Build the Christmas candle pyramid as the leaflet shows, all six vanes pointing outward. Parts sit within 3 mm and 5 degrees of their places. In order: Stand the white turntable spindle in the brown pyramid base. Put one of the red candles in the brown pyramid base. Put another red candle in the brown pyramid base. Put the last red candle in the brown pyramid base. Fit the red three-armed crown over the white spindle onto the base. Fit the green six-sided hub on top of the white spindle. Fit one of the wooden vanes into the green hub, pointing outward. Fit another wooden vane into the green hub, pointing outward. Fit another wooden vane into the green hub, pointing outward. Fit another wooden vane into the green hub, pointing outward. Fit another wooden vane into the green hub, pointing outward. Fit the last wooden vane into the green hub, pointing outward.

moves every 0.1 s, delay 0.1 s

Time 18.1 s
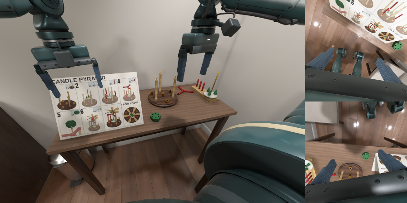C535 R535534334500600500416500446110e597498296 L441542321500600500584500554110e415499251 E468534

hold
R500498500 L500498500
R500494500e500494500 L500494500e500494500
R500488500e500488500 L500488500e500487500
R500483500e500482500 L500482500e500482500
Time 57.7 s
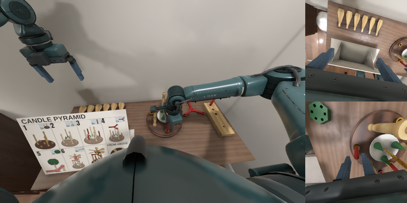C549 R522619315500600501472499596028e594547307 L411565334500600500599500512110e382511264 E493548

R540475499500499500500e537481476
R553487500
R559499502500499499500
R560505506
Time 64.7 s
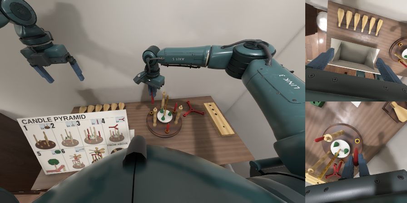C549 R500601348501600499418501557012e566535316 L411565334500600500599500512110e382511264 E493548

R499533499
R500523499
R500517500
R500515500
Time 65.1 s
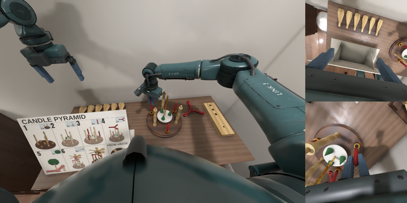C549 R499616348501600500417501556012e563543316 L411565334500600500599500512110e382511264 E493548

R500511500
R500507500
hold
hold
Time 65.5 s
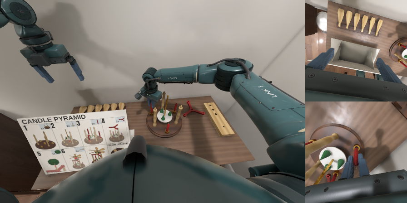C549 R499621348501600500417501556012e562546316 L411565334500600500599500512110e382511264 E493548

hold
R500500500
R498501500
R498503499
R499505499
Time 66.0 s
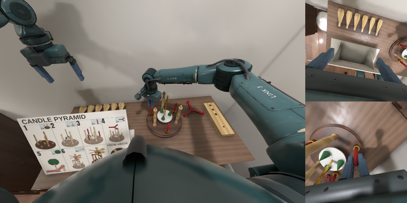C549 R498622348501600500417501556012e562546316 L411565334500600500599500512110e381511264 E493548

R500505500
R500505500
R500506500
R500506499
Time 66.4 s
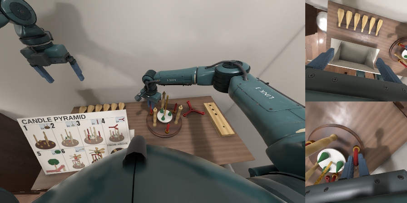C549 R498624348501600500417501556012e561547316 L411565334500600500599500512110e382511264 E493548

R499505499
R499506499499499500500
R500506500
R500504500
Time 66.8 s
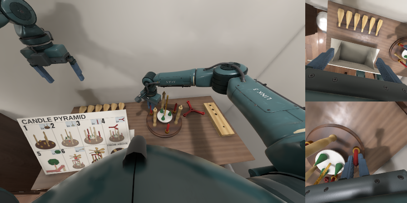C549 R498627348501600500417501556013e561549316 L411565334500600500599500512110e382511264 E493548

hold
hold
R500500500
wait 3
R500500500500500500515
hold
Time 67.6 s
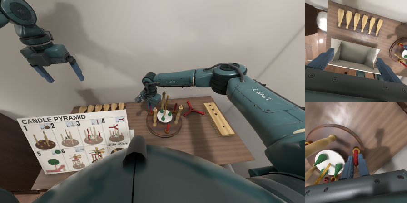C549 R498627348501600500417501556012e560549316 L411565334500600500599500512110e382511265 E493548

hold
hold
hold
R500495500
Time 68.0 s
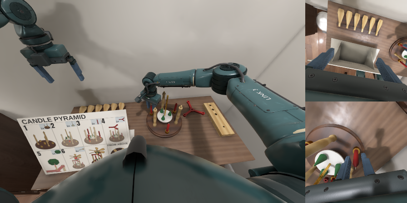C549 R498627348501600500417501556027e561549316 L411565334500600500599500512110e382511265 E493548

R500489500
R500477500
R500466500500501500500
R503453502500502500500
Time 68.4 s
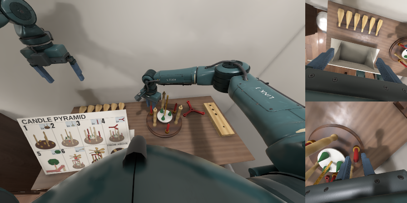C549 R498622348501600500417501555027e562546316 L411565334500600500599500512110e382511264 E493548

R507445505500503500500
R517447511500508500500
R528456517500515500500
R540477523500520500500
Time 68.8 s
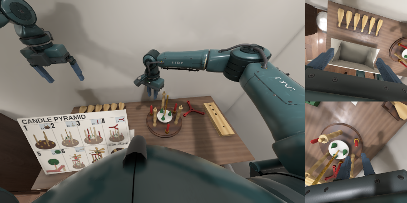C549 R502599350501600500421501561027e567535316 L411565334500600500599500512110e382511265 E493548

R548499527500524500505
R551515527500526500500
R552523523500526500500
R553526517500526499500
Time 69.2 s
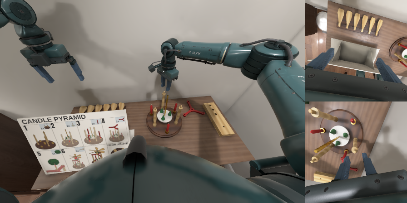C549 R521596361500600500447500585032e578534313 L411565334500600500599500512110e381511264 E493548

R554525511500526499507e527508490
R554525504501526500500e530505487
R556525498501526500500e533507483
R555525491500525500500
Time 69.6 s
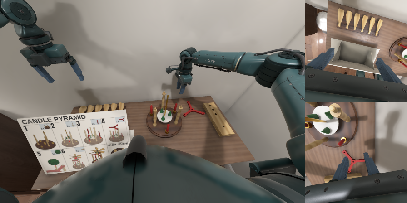C549 R545607366500600500485500599039e591538309 L411565334500600500599500512110e382511264 E493548

R552525487500524500500
R548529487500522500500
R543533488500520500500
R534538490500516500500
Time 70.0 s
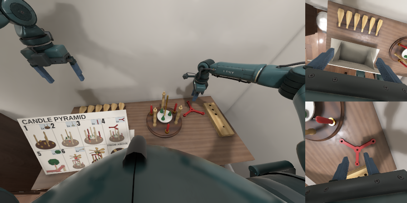C549 R569619362500600500522500598039e604543300 L411565334500600500599500512110e381511265 E493548

R523539493500510500500
R513531496500505499500
R504520499501502499500
R500509500
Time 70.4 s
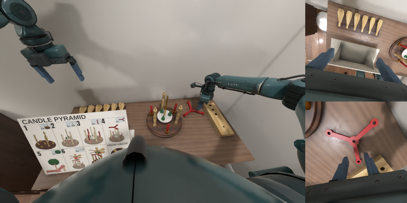C549 R580635358500600499539501592039e607549297 L411565334500600500599500512110e381511264 E493548

R500502500500500500500
hold
hold
R500506499500500501500
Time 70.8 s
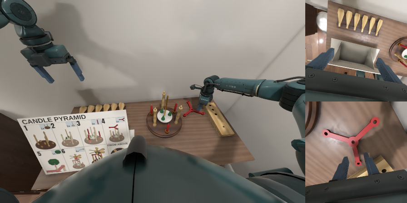C549 R580637358500600500539500592039e607550297 L411565334500600500599500512110e381511265 E493548

R500513499500501501490
R499521499
R499525499500500500487
R500521499
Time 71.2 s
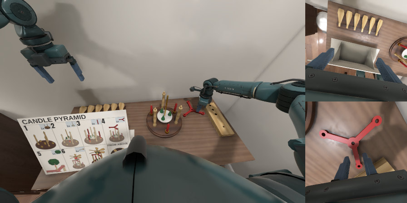C549 R580643358499600500540500592030e605553297 L411565334500600500599500512110e381511265 E493548

R500513500
R499506500
hold
hold
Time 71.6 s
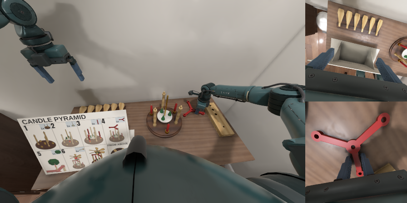C549 R580650358499600500540500592025e603556298 L411565334500600500599500512110e381511265 E493548

R500500500500500500482
hold
hold
hold
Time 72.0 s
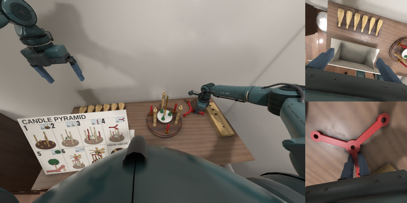C549 R580650358499600500540500592013e603557298 L411565334500600500599500512110e381511265 E493548

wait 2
R500498500
R500495500
R501491501
R501486500
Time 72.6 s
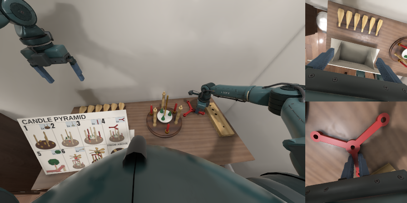C549 R580649358499600500540500592013e604556298 L411565334500600500599500512110e381511264 E493548

R499467500
R496448500e515472493
R494441498e514471493
R490441496e511474493
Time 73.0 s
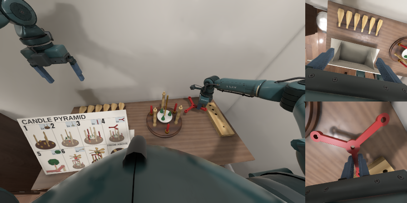C549 R579634358499600500540500592013e608548296 L411565334500600500599500512110e381511264 E493548

R485442495e508475494
R481444492500501500500
R474448489
R468452487
